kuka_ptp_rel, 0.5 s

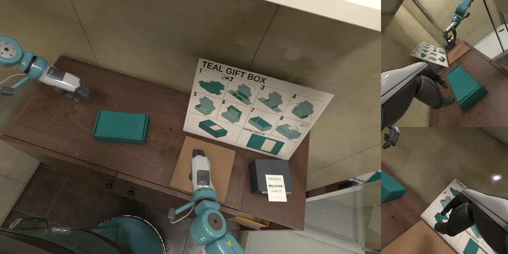R joints -2 58 -30 135 -18 -40 70, 429 -207 123, 52 21 -83, 81 18 55, 12, tips 15 27 124, 15 66 126, 6 43 74. L joints 105 52 -120 91 -35 39 106, 500 194 156, 4 -17 -98, -19 97 -17, 12, tips 15 -27 125, 16 -66 125, 7 -44 74. Torso joints 324. Base. Camera 211 -199 797, 43 5 -90, 28 -96 8

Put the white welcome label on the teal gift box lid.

R: PTP_REL {A1 -35.73, A2 -6.06, A3 38.64, A4 -7.25, A5 -25.17, A6 28.35, A7 20.21}
R: GRIP(11.9)
L: GRIP(12.1)
